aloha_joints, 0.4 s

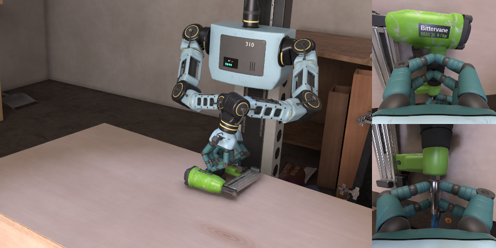R joints 41 -11 -59 75 20 -83 154, 474 156 577, 32 25 -91, 2 -97 -26, 13, tips 19 -13 108, 19 16 109, -19 14 109, -19 -12 108. L joints 54 24 -45 72 55 -89 122, 601 159 618, 16 -20 -97, 3 -98 21, 0, tips 18 7 124, 19 -4 124, -19 -6 123, -19 4 123. Torso joints 428. Camera 2016 885 1324, -81 -48 -33, -52 85 4
[0.950, 0.427, -0.780, 1.249, 0.965, -1.547, 2.133, 0.00, 0.018, 0.007, 0.124, 0.019, -0.004, 0.124, -0.019, -0.006, 0.123, -0.019, 0.004, 0.123, 0.716, -0.185, -1.038, 1.317, 0.356, -1.443, 2.688, 0.12, 0.019, -0.013, 0.108, 0.019, 0.016, 0.109, -0.019, 0.014, 0.109, -0.019, -0.012, 0.108, 0.428]

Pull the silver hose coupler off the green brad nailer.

[0.955, 0.422, -0.781, 1.238, 0.966, -1.549, 2.130, 0.09, 0.018, 0.013, 0.131, 0.019, -0.011, 0.131, -0.019, -0.015, 0.131, -0.019, 0.014, 0.131, 0.715, -0.185, -1.038, 1.316, 0.356, -1.444, 2.688, 0.00, 0.019, 0.003, 0.095, 0.019, -0.007, 0.086, -0.019, -0.008, 0.087, -0.019, 0.009, 0.087, 0.427]
